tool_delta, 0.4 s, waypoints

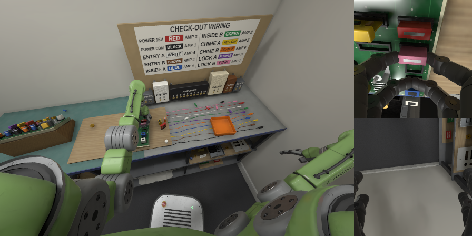R 565 584 161, 0 100 0, -12 0 99, 126, tips 18 -74 147, 18 74 147, -18 74 147, -18 -74 147. L -223 643 446, -3 96 -29, 98 8 16, 29, tips 18 22 146, 18 -24 146, -18 -6 141, -18 4 141. Base. Camera 710, 0 79 62, 100 0 0

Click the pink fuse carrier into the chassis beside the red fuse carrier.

R500500500500501499500m500500500 L497498494501500501485t500468485i500544476m500523485r500477485 B500499500
